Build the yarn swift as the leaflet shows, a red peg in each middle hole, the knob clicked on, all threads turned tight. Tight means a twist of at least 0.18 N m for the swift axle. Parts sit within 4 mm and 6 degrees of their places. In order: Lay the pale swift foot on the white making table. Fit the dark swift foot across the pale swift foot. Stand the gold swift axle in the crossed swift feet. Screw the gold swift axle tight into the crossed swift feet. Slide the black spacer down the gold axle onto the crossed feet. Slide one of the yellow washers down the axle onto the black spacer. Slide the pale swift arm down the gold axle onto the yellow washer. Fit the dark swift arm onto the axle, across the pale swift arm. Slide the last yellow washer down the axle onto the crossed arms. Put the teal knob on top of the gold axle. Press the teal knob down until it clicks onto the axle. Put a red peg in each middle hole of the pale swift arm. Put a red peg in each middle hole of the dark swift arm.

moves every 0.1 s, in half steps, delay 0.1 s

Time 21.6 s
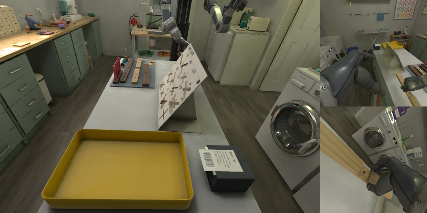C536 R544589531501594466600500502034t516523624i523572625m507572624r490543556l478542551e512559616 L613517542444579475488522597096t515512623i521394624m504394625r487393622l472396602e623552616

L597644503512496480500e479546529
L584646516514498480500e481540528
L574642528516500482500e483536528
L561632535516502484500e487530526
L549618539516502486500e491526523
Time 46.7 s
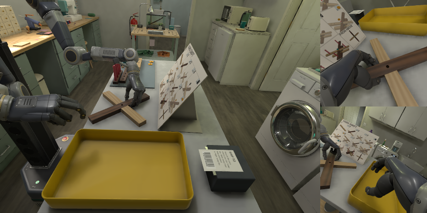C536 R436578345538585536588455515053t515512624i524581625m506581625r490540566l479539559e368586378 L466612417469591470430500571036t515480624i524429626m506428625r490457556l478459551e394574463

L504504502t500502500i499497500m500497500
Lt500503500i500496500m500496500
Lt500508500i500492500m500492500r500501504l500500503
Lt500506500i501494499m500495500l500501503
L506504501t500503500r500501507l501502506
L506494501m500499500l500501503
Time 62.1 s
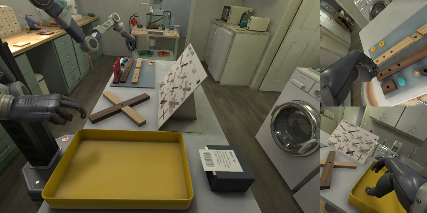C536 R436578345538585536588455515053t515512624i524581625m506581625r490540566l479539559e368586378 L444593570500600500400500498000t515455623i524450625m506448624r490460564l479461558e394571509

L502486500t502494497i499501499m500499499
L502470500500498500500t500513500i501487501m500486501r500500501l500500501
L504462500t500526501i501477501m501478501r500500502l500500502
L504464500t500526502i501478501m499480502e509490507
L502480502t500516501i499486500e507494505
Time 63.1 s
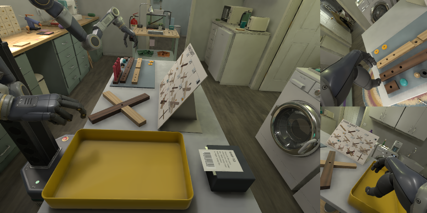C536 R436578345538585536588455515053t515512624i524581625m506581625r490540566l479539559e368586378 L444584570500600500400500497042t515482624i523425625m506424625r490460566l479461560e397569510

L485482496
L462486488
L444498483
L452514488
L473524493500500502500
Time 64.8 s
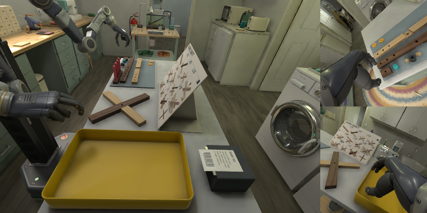C536 R429579353538585536588455515053t515512624i524581625m506581625r490540566l479539559e358586389 L424584575499600501400499497042t515482624i523425625m506424625r490460566l479461560e382573519

B462547502
B460549503
B459549503
B460548503
B463546503
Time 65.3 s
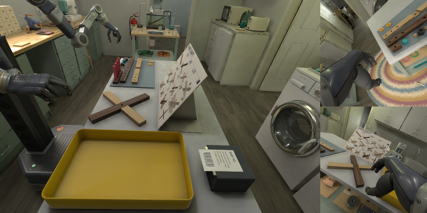C536 R408579379537585537588455515053t515512624i524581625m506581625r490540566l479539559e336586415 L402584601499600501400499496042t515482624i523425625m506424625r490460566l479461560e359573545

B466542502
B471535501
B477527501
B484518501
B492508500
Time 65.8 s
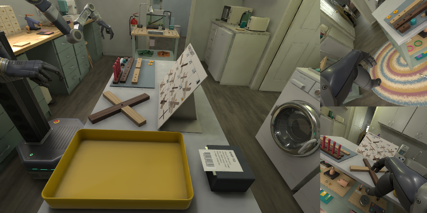C536 R391578400538585536587454516053t515512624i524581625m506581625r490540566l479539559e321586433 L383584622500600500400500495042t515482624i523425625m506424625r490460566l479461560e344573564

hold
hold
hold
hold
hold
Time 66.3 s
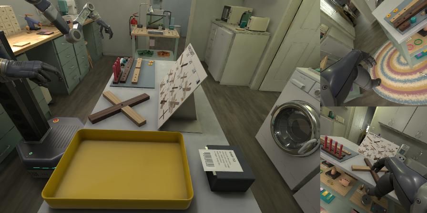C536 R391579400537585537588455516053t515512624i524581625m506581625r490540566l479539559e320586433 L383584622499600501400499495042t515482624i523425625m506424625r490460566l479461560e343573564

hold
hold
hold
hold
hold
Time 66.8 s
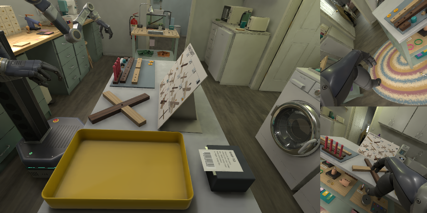C536 R391578400537585537588455516053t515512624i524581625m506581625r490540566l479539559e320586433 L383584622499600500400499495042t515482624i523425625m506424625r490460566l479461560e343573564

R500504504 L502506504
R502510504e506506497 L502512504e495512493
R502516504e508514497 L502518504e495520493
R502522504e508522497 L502524504e497528494
R502528502e508528497 L502530504e497532494
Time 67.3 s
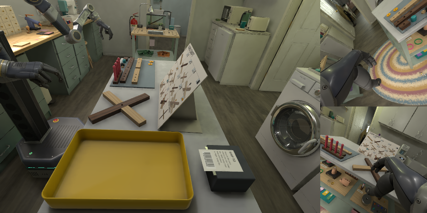C536 R391581401537585537588455516053t515512624i524581625m506581625r490540566l479539559e320589434 L383587622499600500400499495042t515482624i523425625m506424625r490460566l479461560e343576564

R502536502e508534497 L502536504e497538492
R502542504e508538497 L502542502e495544493
R502546504e506542497 L502548502e495548493
R502552502e502542498 L502554504e495550491
R502554502e500542500 L502556504e493550491
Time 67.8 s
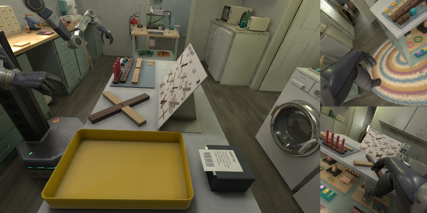C536 R391593400537585537588454516053t515512624i524581625m506581625r490540566l479539559e319599434 L383598622499600500400499495042t515482624i523425625m506424625r490460566l479461560e343587564

R502548504e504542500 L502550504e495548493
R502544504e506542497 L502546504e497546494
R502542502e508542497 L502544504e497546494
R502542502e508542497 L502544502e497546494
R502544504e508542497 L502544502e497546494
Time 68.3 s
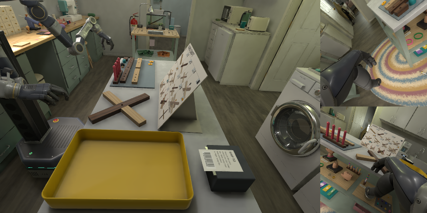C536 R391605400537585537588454516053t515512624i524581625m506581625r490540566l479539559e319611434 L383610622499600500400499495042t515482624i523425625m506424625r490460566l479461560e343598563

R502546502e506542497 L502546504e495546495
R502546502e506540497 L502548504e495546495
R502542502e506540497 L502546504e497546494
R502544504e506540497 L502546502e497546492
R502544504e506540497 L502544502e497546494
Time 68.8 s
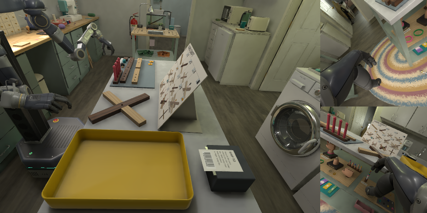C536 R391616400537585537588454516053t515512624i524581625m506581625r490540566l479539559e319622434 L383622622499600500400499495042t515482624i523425625m506424625r490460566l479461560e343610563

R502542504e508540497 L502544504e497546494
R502544502e506540497 L502546504e495546495
R502544502e506540497 L502546504e495546495
R502544502e506540497 L502544502e497544494
R502542502e506540497 L500544502e497544494
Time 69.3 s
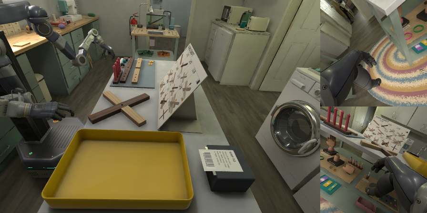C536 R391628401537585537588455516053t515512624i524581625m506581625r490540566l479539559e319633434 L383633623499600500400499495042t515482624i523425625m506424625r490460566l479461560e342621563

R502540502e506540497 L500544504e497544494
R500540502e506540497 L502544504e498544496
R500542504e506540499 L502542502e498544496
R502546504e504540500 L502546502e497544494
R502544502e506540497 L502546502e497544494
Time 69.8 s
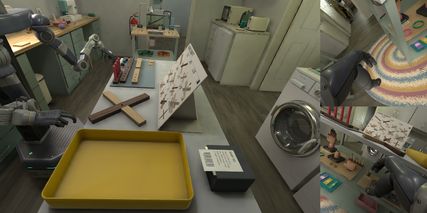C536 R391639401537585537588454516053t515512624i524581625m506581625r490540566l479539559e319644434 L383644623499600500400499495042t515482624i523425625m506424625r490460566l479461560e342632563

R502542502e508540497 L502544504e498544496
R502542502e506540497 L502544502e498544496
R502542502e506540497 L502544502e500544496
R500544502e504540498 L502544502e497544494
R500544502e504540500 L500546504e498544496
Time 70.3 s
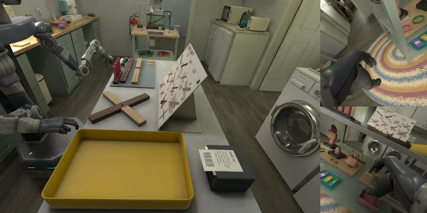C536 R391650401537585537588455516053t515512624i524581625m506581625r490540566l479539559e319655434 L383655622499600500400499495042t515482624i523425625m506424625r490460566l479461560e342643563

R502544502e504540498 L500546504e498544496
R502542504e506540497 L502546502e498544496
R502540502e506540497 L502542502e500544496
R502542502e506540497 L502544502e500544496
R502544502e504540500 L502544502e498544496
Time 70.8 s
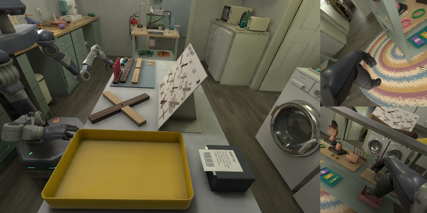C536 R391661401537585537588454516053t515512624i524581625m506581625r490540566l479539559e319667434 L383666623499600500400499495042t515482624i523425625m506424625r490460566l479461560e342655563

R500542502e504540500 L502544502e498542496
R500542502e504540498 L500544504e500542496
R502542502e504540498 L500544504e500544496
R502544502e504540498 L502544502e498544496
R502540502e506540499 L502542502e498542498
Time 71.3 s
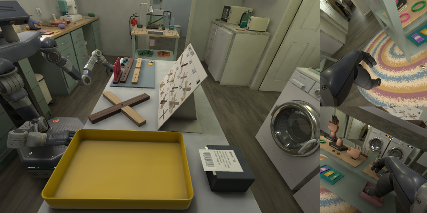C536 R391672401537585537588455516053t515512624i524581625m506581625r490540566l479539559e319678434 L383677623499600500400499495042t515482624i523425625m506424625r490460566l479461560e342666563

R500534502e510540497 L502538502e500540500
R500528502e512536497 L502530502e502536502
R502522502e510526497 L500522502e502526500
R502514502e506514497 L500516502e500514498
hold
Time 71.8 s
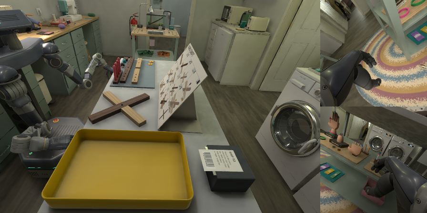C536 R391678401537585537588455516053t515512624i524581625m506581625r490540566l479539559e320686433 L383684623499600500400499495042t515482624i523425625m506424625r490460566l479461560e343673564

hold
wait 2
R502506502 L502508502
R502514502e502510498 L502514502e500512496
R502524502e504522498 L502526502e500524498
R500534502e504534500 L500536502e500534498
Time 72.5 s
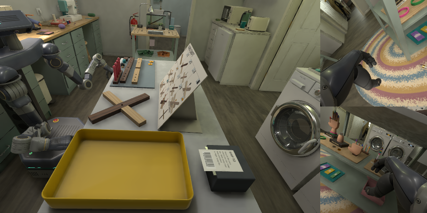C536 R391680401537585537588455516053t515512624i524581625m506581625r490540566l479539559e320688433 L383686623499600500400499495042t515482624i523425625m506424625r490460566l479461560e343676563

R500544502e502538500 L500546504e498542496
R502554502e496542500 L502556502e495546495
R502552502e498542500 L502554502e495546495
R500546502e502542500 L502548502e498544496
R500546502e502542500 L500548502e498544496
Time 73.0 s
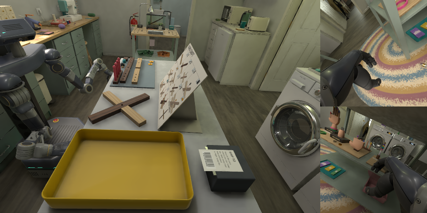C536 R391692401537585537588454516053t515512624i524581625m506581625r490540566l479539559e319699434 L383698623499600500400499495042t515482624i523425625m506424625r490460566l479461560e342687563

R502546502e502542500 L500548502e498544496
R502542502e504540498 L502544502e500542498
R500542502e504540498 L502542502e500542498
R500544502e502540500 L500544502e500542498
R502544502e502540500 L500546502e500542498
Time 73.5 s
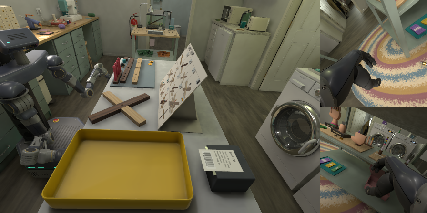C536 R391703401537585537588455516053t515512624i524581625m506581625r490540566l479539559e319710434 L383709623499600500400499495042t515482624i523425625m506424625r490460566l479461560e342698563

R502542502e504540498 L502546502e500542498
R500540500e504540498 L502544502e500542498
R500540500e504540498 L500542502e500542498
R502542502e502540500 L500544502e500542498
R502542502e504540500 L500544502e500542498
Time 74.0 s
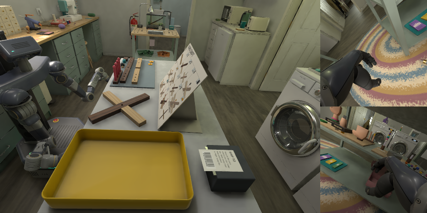C536 R391714401537585537588454516053t515512624i524581625m506581625r490540566l479539559e319721434 L383720623499600500400499495042t515482624i523425625m506424625r490460566l479461560e342710563

R500540500e504540500 L502542502e500540500
R500534500e508540497 L502534502e502538502
R500522502e510532497 L502524500e504530502
R502510502 L500512502
L500506502
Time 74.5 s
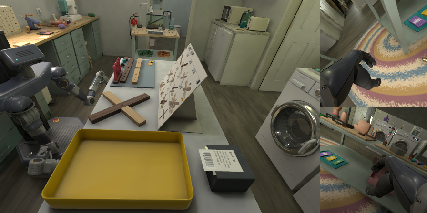C536 R391722401537585537588455516053t515512624i524581625m506581625r490540566l479539559e321730433 L383728623499600500400499495042t515482624i523425625m506424625r490460566l479461560e343718563

hold
hold
hold
hold
Lt500503500i500495501m500505498
Lt500512501i497485502m499520487
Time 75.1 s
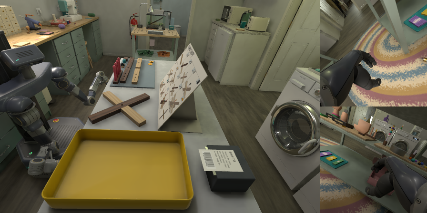C536 R391722401537585537588455516053t515512624i524581625m506581625r490540566l479539559e321730433 L383728623499600500400499495043t515483624i523424626m506426625r490460566l479461560e343718563

Lt500522500i495476500m499527471
Lt500525498i494477497m500524457
Lt500518498i494485497
Lm501503481
Lt500503499m501500493
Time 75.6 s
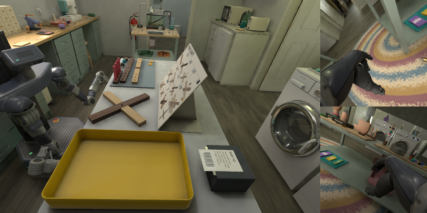C536 R391722401537585537588455516053t515512624i524581625m506581625r490540566l479539559e321730433 L383728623499600500400499495071t515511623i515395624m506456578r490460566l479461560e343718563

hold
hold
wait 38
L502504500t500498501i500502501
L501512492502504500500t500485502i500515502
L502524482506508497500t500483502i500517502
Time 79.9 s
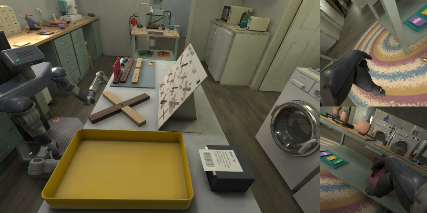C536 R391722401537585537588455516053t515512624i524581625m506581625r490540566l479539559e321730433 L383728622499600501400499495070t515511623i515396624m506456575r490460566l479461560e342718562

L504538467511514495500t500487500i500513500
L507550457515520492500t500492499i500510499
L506560447519524492500t500490500i500511500
L505566443521526489500t500495500i500503500m500500499
L505568441519528490500t501486499i501511499m500500497r500500498l500500498
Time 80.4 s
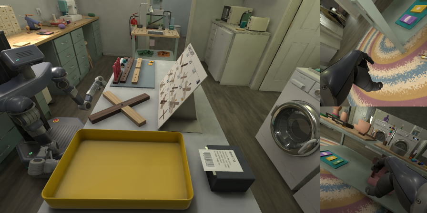C536 R391722401537585537588455516053t515512624i524581625m506581625r490540566l479539559e321730433 L384740612507599514401505513036t515489625i515419625m506456575r490460566l479461560e329727548

L507568441519526490500t500497500i500504500m500501500r500500501l501500500
L507568439521526489500t500497500m500500501r500500501
L505568439521528491500t500495500i500506500m500500501r500500501
L505568441521528491500t501484497i502517497m500500497r500500497l500500498
L505568441519526490500t500501500i500498500m499500500r500499500l499500500
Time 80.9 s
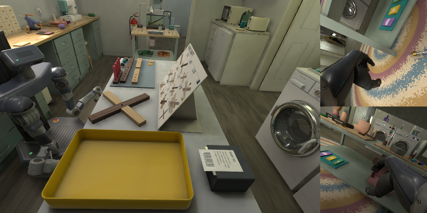C536 R391722401537585537588455516053t515512624i524581625m506581625r490540566l479539559e321730433 L386757595521593529408508539023t515480624i515428625m506456574r490460566l479461560e309730534

L505568441519526490500i499492501m500500501r500500501l500500501
L505568441521526489500l500500501
L505568441521528489500
L503570441519528490500t500501500
L503572441521526489500
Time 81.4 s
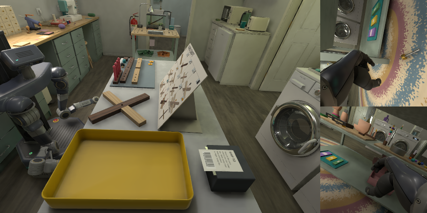C536 R391722401537585537588455516053t515512624i524581625m506581625r490540566l479539559e320730433 L388774579538584539422507562027t515483624i515424625m506456574r490460566l479461560e293728529

L505572441521526491500
L504572447519526492500
L505568455515522492500
L502558470509514495500
L502542484506508497500
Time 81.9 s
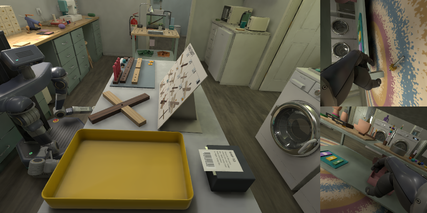C536 R391722401537585537588455516053t515512624i524581625m506581625r490540566l479539559e320730433 L390792565553573542438501578028t515483624i515424625m506456574r490460566l478461560e289727529

L500524496
hold
hold
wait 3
L498504500
hold
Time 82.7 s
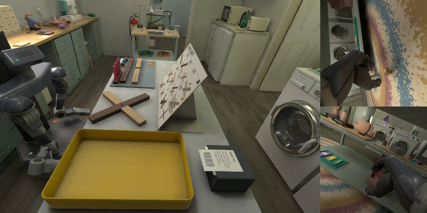C536 R391722401537585537588455516053t515512624i524581625m506581625r490540566l479539559e320730433 L390796564555572542439500579028t515483624i515424625m506456574r490460566l478461560e289727529

hold
hold
L504518504
L511534507
L518546512500498500500
L518552512
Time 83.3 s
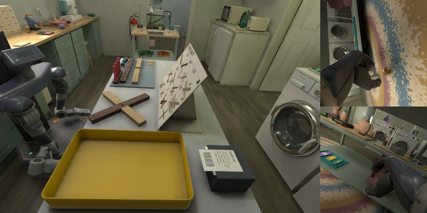C536 R391722401537585537588455516053t515512624i524581625m506581625r490540566l479539559e320730433 L391800565555572542439500579028t515483624i515424625m506456574r490460566l478461560e293728531

L515546510
L511536509
L509528507
L507524505t500496500i500504500
L502516504t500495500i500505500
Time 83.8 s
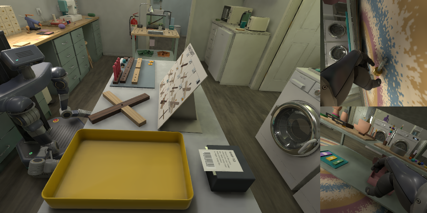C536 R391722401537585537588455516053t515512624i524581625m506581625r490540566l479539559e320730433 L394809568555572543439500579027t515483624i515424625m506456574r490460566l478461560e301729533

L500510502t500495500i500505500
Lt500496500i500505500
Lt500496500i500505500
Lt500496500i500506500
Lt500496500i500506500
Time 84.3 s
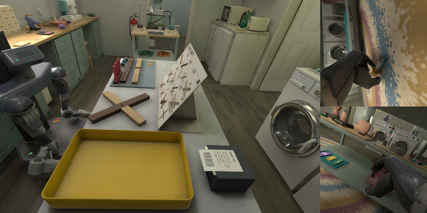C536 R391722401537585537588455516053t515512624i524581625m506581625r490540566l479539559e320730433 L395810568555572543439500579016t515476624i515432626m507456574r490460566l478461560e302730533

Lt500501500i500506500
Lt500498499i500503499
Lt500491498i501508497m500500498r500499498l500500498
Lt501483496i502512496m500500497r500500497l501500497
L502496500t501483496i502514496m500500497r500500497
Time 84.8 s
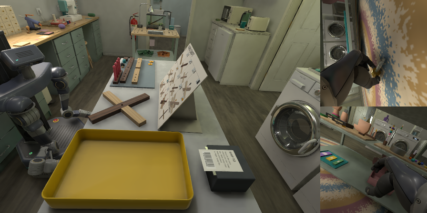C536 R391722401537585537588455516053t515512624i524581625m506581625r490540566l479539559e320730433 L394810568555572543439500579013t515475624i515436625m507456573r490460565l478461558e302730533

L502488500m500500497r500500497l501499497
L500484500i502515495m500500497r500500497
L500482502m500500497r500500497l501499498
L500474502m500500497r500500497l500500498
L500466500
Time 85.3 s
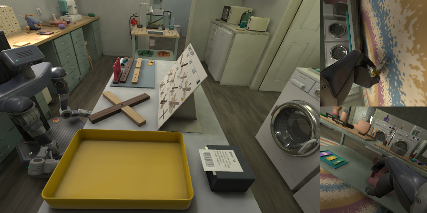C536 R391722401537585537588455516053t515512624i524581625m506581625r490540566l479539559e320730433 L395806568555572543439500579012t515474624i515437625m507456568r490460560l479460554e299729532

L500466500m500500497r500499497l500500498
L502472500
L500486500m500500497l500499498
Li502514496r499499499
L500504502
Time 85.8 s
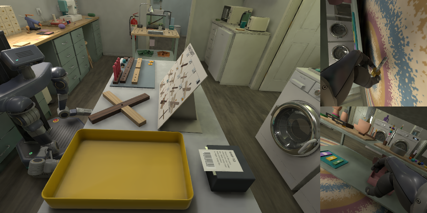C536 R391722401537585537588455516053t515512624i524581625m506581625r490540566l479539559e320730433 L395798568555572543439500579012t515474624i515437625m507456564r490459557l479459552e295728531

Lm500499499r500499499l500499499
hold
hold
L500486500
L500468500
L500446500
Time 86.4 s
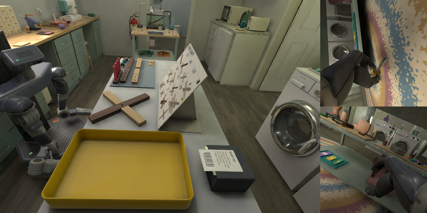C536 R391722401537585537588455516053t515512624i524581625m506581625r490540566l479539559e320730433 L395795568555572543439500579013t515474624i515436625m507455563r490458556l478458550e294728531

L500430500
L502418498
L502412496498498500500
L503408488492496503500
L503410477487494506500
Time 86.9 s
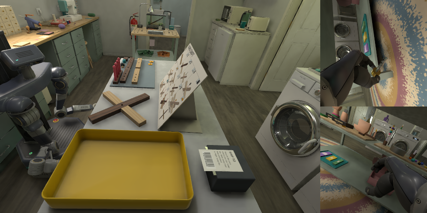C536 R391722401537585537588455516053t515512624i524581625m506581625r490540566l479539559e320730433 L394774567554573542438501578013t515474624i515436625m507455563r490458556l478458550e289727529

L504424465479490509500
L503440457473488509500
L505458453471488509500
L504474451469486510500
L506482451469486510500
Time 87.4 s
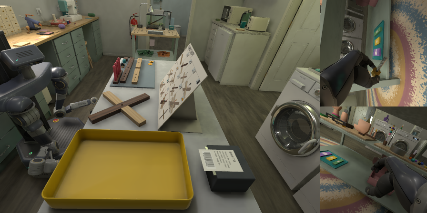C536 R391722401537585537588455516053t515512624i524581625m506581625r490540566l479539559e320730433 L395756555544584530430512571013t515474624i515436625m507455563r490458556l478458550e289727530

L506484451471488509500
L504484451471488511500
L504484451469486512500
L504486451469486510500
L504486451469488510500
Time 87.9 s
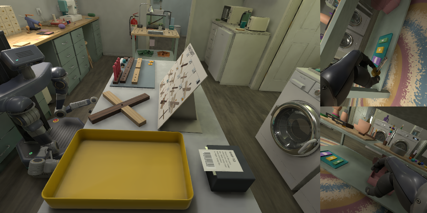C536 R391722401537585537588455516053t515512624i524581625m506581625r490540566l479539559e320730433 L396752541533594510420522556013t515474624i515436625m507455563r490458556l478458550e290727531

L504484451471488509500
L504486451471486511500
L504486451471486511500
L505486453469488510500
L505486453469488510500
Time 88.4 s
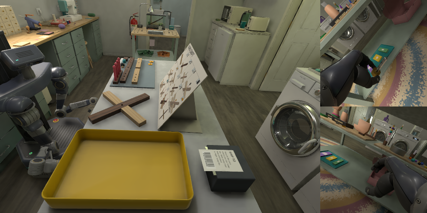C536 R391722401537585537588455516053t515512624i524581625m506581625r490540566l479539559e320730433 L396747526524596487412527539013t515474624i515436625m507455563r490458556l478458550e291728532

L504486451471488511500
L502486451471486511500
L502488451471486509500
L503488453471488509500
L503488453469488510500
